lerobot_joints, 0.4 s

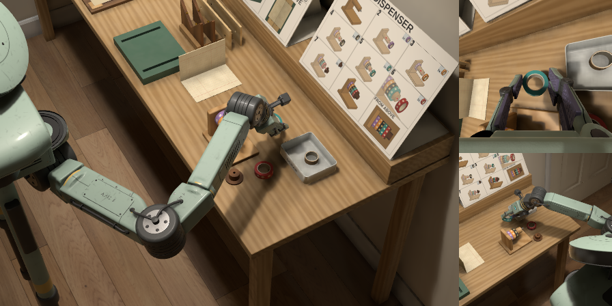R joints 75 93 -79 107 -87 59 43, 811 -104 80, 57 30 -76, -4 -92 -40, 48. Torso joints 542. Base. Camera -11 -1215 1571, 34 55 -76, 85 -53 -1
{"j1.pos": 75.1, "j2.pos": 92.9, "j3.pos": -79.2, "j4.pos": 106.6, "j5.pos": -87.4, "j6.pos": 59.2, "j7.pos": 42.7, "grip.pos": 40, "t1.pos": 542.0, "forward.pos": 0.0, "left.pos": 0.0, "turn_left.pos": 0.0}

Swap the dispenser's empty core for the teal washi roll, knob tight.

{"j1.pos": 78.1, "j2.pos": 92.1, "j3.pos": -77.1, "j4.pos": 104.4, "j5.pos": -78.2, "j6.pos": 63.9, "j7.pos": 50.5, "grip.pos": 32, "t1.pos": 541.9, "forward.pos": -0.2, "left.pos": 0.0, "turn_left.pos": 0.0}
